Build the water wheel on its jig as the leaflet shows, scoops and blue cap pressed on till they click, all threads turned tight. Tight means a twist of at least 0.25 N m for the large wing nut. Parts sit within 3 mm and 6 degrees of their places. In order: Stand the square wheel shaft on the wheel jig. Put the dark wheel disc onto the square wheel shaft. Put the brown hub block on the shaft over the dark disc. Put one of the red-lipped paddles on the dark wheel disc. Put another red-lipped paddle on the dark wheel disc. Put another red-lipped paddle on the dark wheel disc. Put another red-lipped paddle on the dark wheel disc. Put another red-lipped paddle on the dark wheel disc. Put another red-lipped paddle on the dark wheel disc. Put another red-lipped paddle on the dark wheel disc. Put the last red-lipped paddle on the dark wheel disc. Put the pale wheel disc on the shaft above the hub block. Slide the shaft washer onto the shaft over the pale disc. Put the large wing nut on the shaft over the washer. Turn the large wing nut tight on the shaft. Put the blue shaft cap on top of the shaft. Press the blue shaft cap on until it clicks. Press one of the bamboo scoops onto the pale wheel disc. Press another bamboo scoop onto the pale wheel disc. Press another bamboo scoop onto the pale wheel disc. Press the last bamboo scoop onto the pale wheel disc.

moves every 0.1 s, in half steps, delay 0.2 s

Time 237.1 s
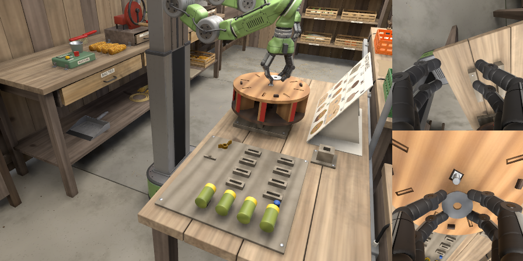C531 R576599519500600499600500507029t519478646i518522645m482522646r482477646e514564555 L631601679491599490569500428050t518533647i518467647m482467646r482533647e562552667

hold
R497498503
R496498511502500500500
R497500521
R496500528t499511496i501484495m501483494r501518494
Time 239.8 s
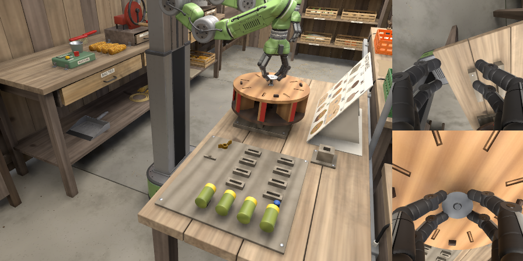C531 R575602528500600501600500506029t518478646i518522646m482522646r482478646e510564560 L631601679491599490569500428050t518533647i518467647m482467646r482533647e562553667

R498524500i501483494m501483494r501518494e497506503
R496520501i501483494m501483494r501518494e498508500
Ri501483494m501483494r501518494e500506500
R498500500i501483494m501483494r501518494
Ri502483494m502483494r501518494
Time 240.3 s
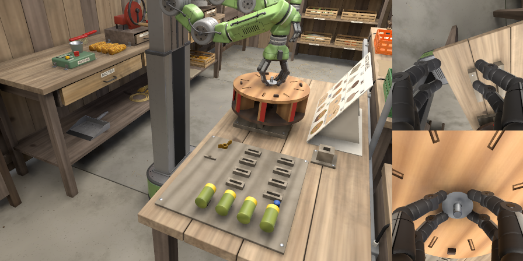C531 R575608528500600501600500506029t518478646i518522646m482522646r482478646e509567560 L631601678491599490569499428050t518533647i518467647m482467646r482533647e562553667

Ri502483494m502483494r502518494
Rt500506499i501491498m501491498r501509498
Rt500499500i500499500m500499500r500501500
Ri500501500m500501500r500499500
Rt500499500i500501500m500501500r500499500
Rt500499500i500502500m500502500r500498500
Rt500498500i500502500m500503500r500497500
Rt500494500i500506500m500507500r500494500
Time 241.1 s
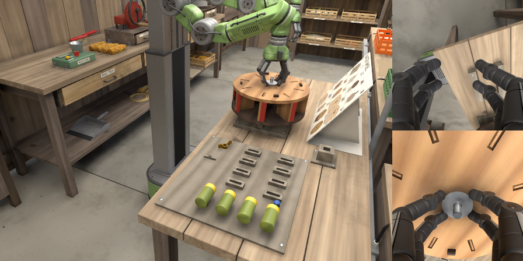C531 R575607528500600501600500506033t518475646i518524646m482523646r482476646e509567560 L631601679491599490569500428050t518533647i518467647m482467646r482533647e562553667

Rt500495500i500507500m500508500r500493500
Ri500507500m500508501r500492501
Ri500506500m500506501r500494501
R498492499500498500500i500503500m500505501r500495501
R498480499500496500500i500499501
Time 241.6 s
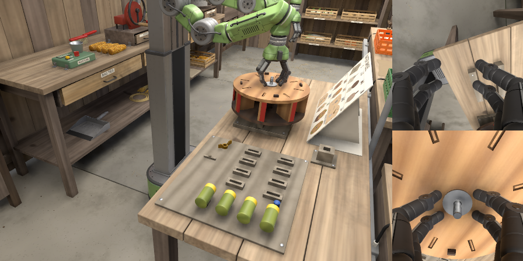C531 R575607528500600501600500506046t518470646i518531646m482531646r482469646e509567560 L631601679491599490569500428050t518533647i518467647m482467646r482533647e562553667

R498464499500490500500t500505500i500495500m500494500r500505500
R495454497500480500500t500510500i500489500m500488500r500512500
R489450490500472500500t500510500i500488500m500488500r500512500
R483450479500466500500t500504500i500494500m500494500r500510500
R477458471500464500500t500503500i500495500m500495500
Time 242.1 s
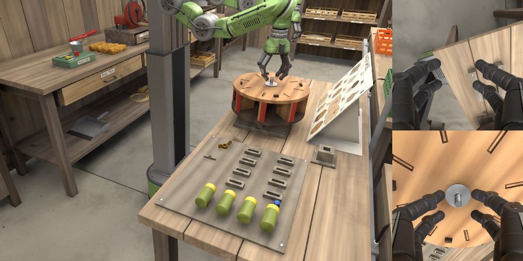C531 R575600527500600501598500518033t518477646i518526646m482527647r482473647e509562560 L631601678491599490569500428050t518533647i518467647m482467646r482533647e562553667

R468470460500464500500i500497499m500496499r500503499
R465484455500464500500t500507498i500490497m500490497r500508497
R464496451500464500500t500501500i500499500m500498500r500502500
R462504451500464500500t500504499i500494499m500493498r500508498
R460510454500464500500t500497502i500503502m500503502r500497502
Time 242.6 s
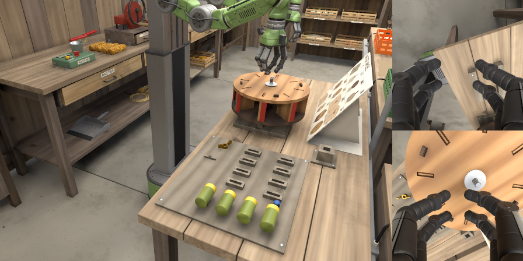C531 R568591518500600501587499549016t518484645i518516645m482516645r482484645e507554558 L631601679491599490569499428050t518533647i518467647m482467646r482533647e562553667

R461514456498464500500t500497501m500503501r500496501e488490495 Le502502500
R461520456498464500500i500504501
R463520457498464500500
R461522458500464500500
R462522460500464500500
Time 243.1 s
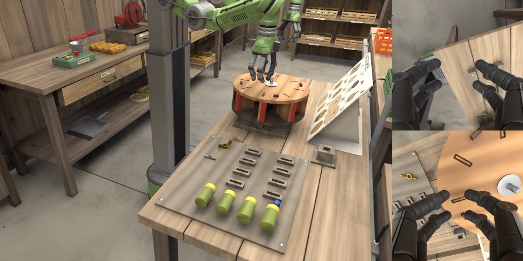C531 R558595505500600501565499576021t518481647i518518646m482519646r482481646e504552556 L631601678491599490569499428050t518533647i518467647m482467646r482533647e563553667

R462526460498464500500
R462526460498464500500
R462526462500464500500
R463528464500464500500
R463530464498466499500
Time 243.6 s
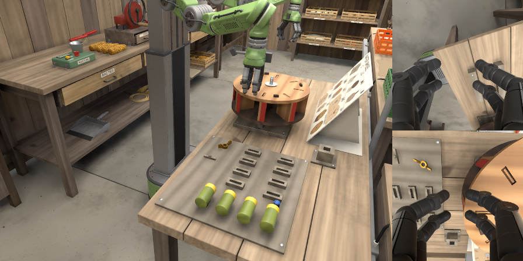C531 R548602494499600501536499593022t518481646i518519646m482519646r482481646e502553553 L631601678491599490569500428050t518533647i518467647m482467646r482533647e563553667

R463530464498466499500
R461532466498464500500
R462534468500464500500
R464536469500464500500
R466538471498464500500
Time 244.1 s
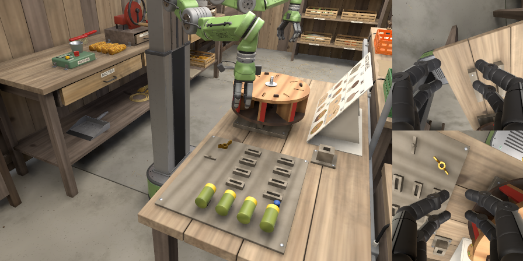C531 R539611484500600501503499600022t518481646i518519646m482519646r482481646e500555550 L630601678491599490569499428050t518533647i518467647m482467646r482533647e563553667

R467540473498464499500
R468542477500464498500
R470548478500464500500
R475548483498466500500
R483548490498468500500
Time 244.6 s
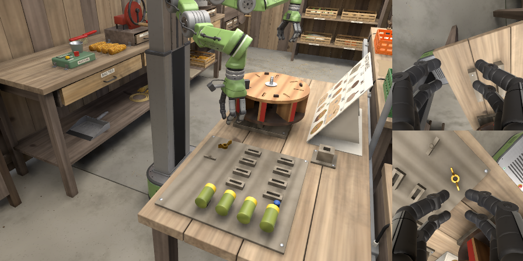C531 R530622476500600501469499595022t518481646i518519646m482519646r482481646e498557547 L631601678491599490569499428050t518533647i518467647m482467646r482533647e563553667

R491542496498474499500
R495530497498480499500
R496518501500488500500
hold
hold
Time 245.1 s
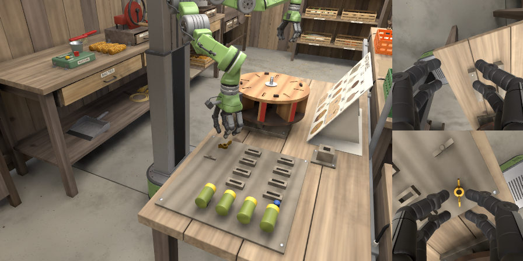C531 R527633474500600500446500584022t518481646i518519646m482519646r482481646e498560545 L631601678491599490569500428050t518533647i518467647m482467646r482533647e563553667

hold
R499516502t500504500i500496500m500496500r500504500
R499536502t500508497i500489496m500489496r500511496
R499542502t500501500i500499500m500499500r500501500
R496540501t500503499i500495498m500495498r500505498
R498534500498500499500t500511495i500484493m500484493r500516493
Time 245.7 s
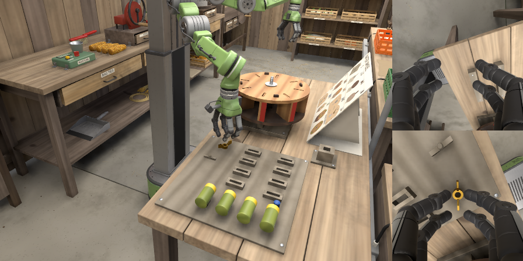C531 R527638474500600501446499584014t518485646i518515646m482515646r482485646e498562544 L630601678491599490569500428050t518533647i518467647m482467646r482533647e563553667

R499526502t500500501i500499500m500499500r500501500
R499514502t500501500i500497500m500497500r500503500
Rt500499502i500501502m500500502r500499502
Rt500513494i500482491m500481491r500519491
Rt500524486i500468478m500467478r500533478
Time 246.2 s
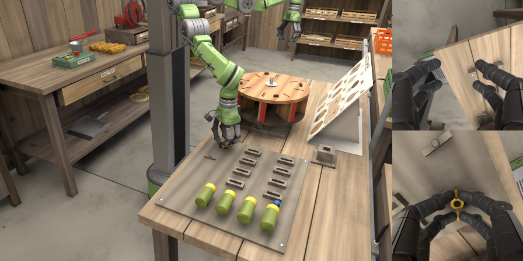C531 R527646475500600500446500584004t518489645i518509644m482509644r482491644e498564544 L630601679491599490569499428050t518533647i518467647m482467646r482533647e563553667

Rt500520488i500473482m500471481r500529481
Rt500516491i500477486m500475485r500525485
hold
hold
hold
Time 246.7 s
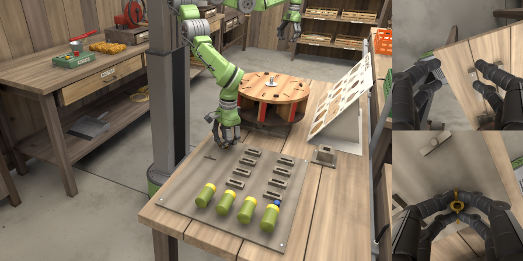C531 R527646474500600500446500584000t518491644i518506643m482507644r482493643e498564544 L630601678491599490569500428050t518533647i518467647m482467646r482533647e563553667

R500486500500498500500
R500472500500494500500
R500460502500488500500
R503452505500480500500
R510440508500474500500
R519432512502468500500
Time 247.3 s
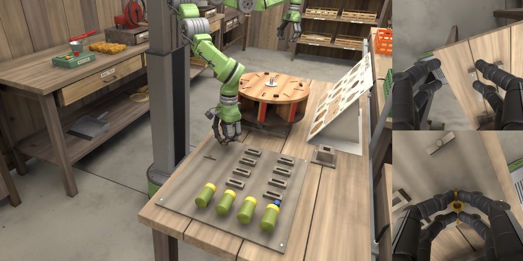C531 R527640475500600500440500580000t518491644i518506643m482507644r482493643e498562545 L631601678491599490569500428050t518533647i518467647m482467646r482533647e563553667

R526428516502466500500t500519489i500473483m500471481r500529481
R534432521500464502500t500522487i500469479m500468477r500533477
R537438526500464502500t500525484i500466475m500464473r500536473
R540440530502466500500
R543444533502466500500i500467476
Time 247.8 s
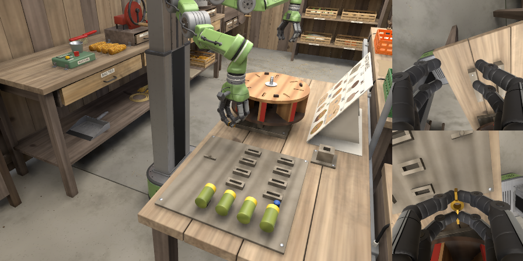C531 R533624478500600499421500561000t518492644i518506643m482507643r482493643e499557547 L630601678491599490569500428050t518533647i518467647m482467646r482533647e563553667

R546448537500466500500t500524485
R547454542502466500500e511492512
R547456544502464500500e512498509
R546460547502464500500e511502512 Le502490500
R545464551500466500500e511498512
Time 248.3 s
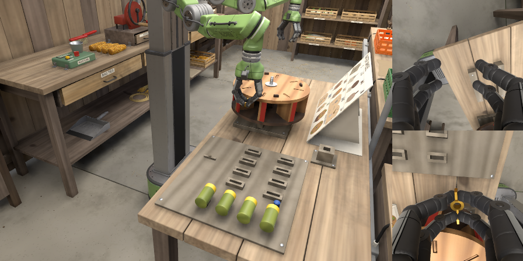C531 R545609488500600500405500532000t518492644i518506643m482507643r482493643e501552551 L631601678491599490569500428050t518533647i518467647m482467646r482533647e563553667

R544470555502466500500e510500514
R542472558502466500500t500522487i500469479m500467477r500533477e510500514
R541474560500466500500t500523486i500468478m500466475r500534475e508500515
R538478565502464500500t500520488i500472481m500470479r500531479e506500517
R535482568502464500500t500515492i500477487m500475485r500525485e504500518
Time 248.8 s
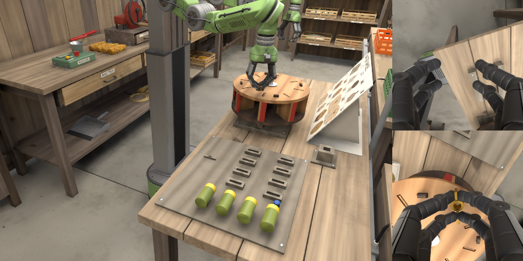C531 R558600502500600500400500499000t518492644i518506643m482507643r482493643e504552555 L631601678491599490569500428050t518533647i518467647m482467646r482533647e562552667

R529486569502466500500t500518489i500474483m500471481r500529481e500504518
R523492573502466500500t500517491i500475485m500473483r500527483
R519494574502466500500t500516492i500477487m500475485r500526485
R512498569500468500500e492510520 Le502498500
R506502562500472500500t500519489i500473483m500471481r500529481
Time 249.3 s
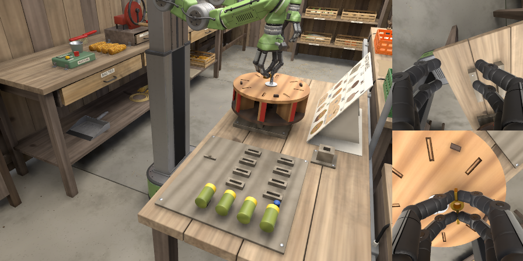C531 R567596521500600500406500466000t518492644i518506643m482507643r482493643e504553560 L631601678491599490569500428050t518533647i518467647m482467646r482533647e562553667

R501504549502478500500t500516491i500477486m500475484r500526484
R498502533502484500500
R495502515i500478487
R497500505
R498500499502500500500
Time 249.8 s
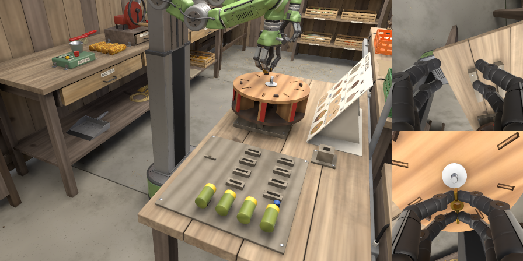C531 R570596536500600500416499445000t518491644i518506643m482507643r482493644e501554565 L631601679491599490569500428050t518533647i518467647m482467646r482533647e562552667

R498498499
hold
R500498498
R505500488502500501500
R511500479507500503500
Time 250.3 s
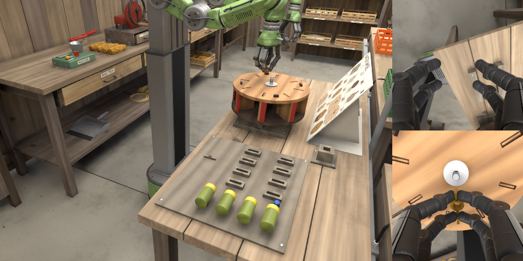C531 R569596536500600500417500445000t518491644i518506643m482507643r482493644e501554565 L631601678491599490569500428050t518533647i518467647m482467646r482533647e562552667

R516500472509500504500
R519502469509500504500
R517502469509500504500
R512502474507500503500
R507504486502500501500
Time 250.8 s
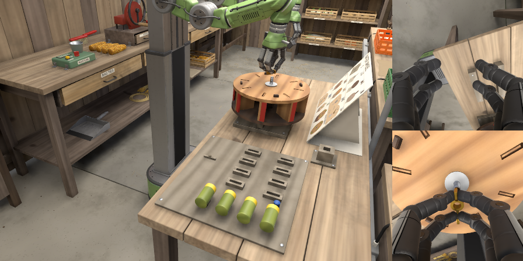C531 R574597530496600507417501445000t518491644i518506643m482507643r482493644e510551559 L631601678491599490569500428050t518533647i518467647m482467646r482533647e562552667

R499506496
R496510501
R498510500
R498506500
hold
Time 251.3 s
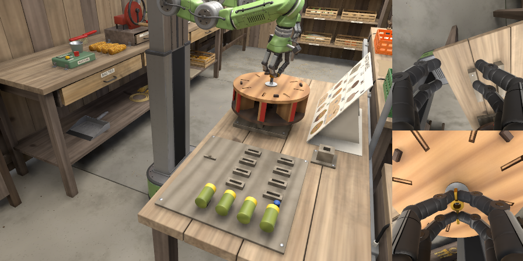C531 R575598527495599510417501445000t518491644i518506643m482507643r482493644e512551557 L631601679491599490569499428050t518533647i518467647m482467646r482533647e562552667

hold
hold
R498506500
R498514500500500498500
R498516500495500495500
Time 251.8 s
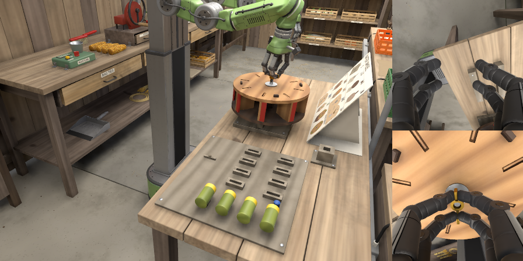C531 R576599527495599509417501444000t518491644i518506643m482507643r482493644e512552558 L631601678491599490569500428050t518533647i518467647m482467646r482533647e562552667

R496514501488500495500
R496512501486500493500
R498510499488506495500
R498504499493538497500
R498504499498574499500t501519489i500474483m500471481r500530480
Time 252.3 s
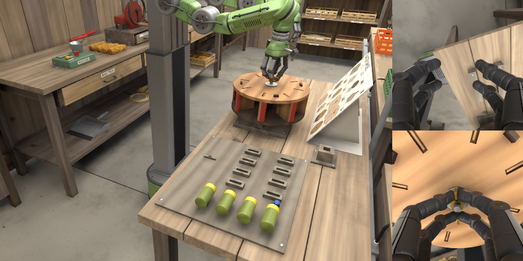C531 R575603528499600503417500444000t518491644i518506643m482507643r482493644e509556560 L631601679491599490569500428050t518533647i518467647m482467646r482533647e562552667

R499504496500592500500t501522487i500470480m500468478r500533477
R499504496500594500500t500524485i500467476m500464474r500536473
R497504497500594500500
R498502499500596500500
R500504498498594500500
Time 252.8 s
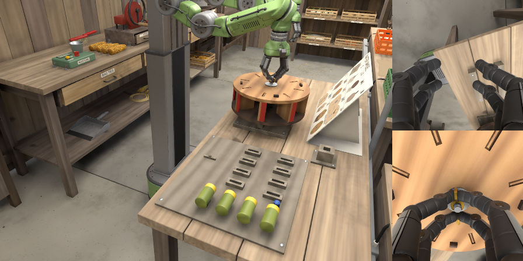C531 R575604528500600500400500503000t518492644i518506643m482507643r482493643e509561560 L631601679491599490569499428050t518533647i518467647m482467646r482533647e563552667

R499504496498594500500
R499504496500594500500e500504500
R500504498500596500500
R500504498499594502500e504502499
R499504496500588502500t500518489i500474483m500472482r500528482e504500499
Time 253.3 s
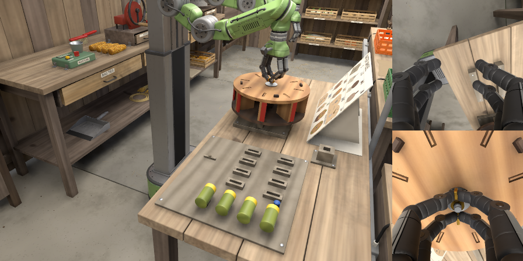C531 R575604528501600500438500579000t518492644i518506643m482507643r482493643e509564560 L630601679491599490569499428050t518533647i518467647m482467646r482533647e562552667

R499504496500556500500t500507497i500490495m500489495r500511495
Rt500499500i500500501m500500501r500500501
R499504496500504502500t500499500i500501500m500501500r500499500
R499504496500502502500t500498500i500501500r500498500
Ri500501499m500500499r500498499
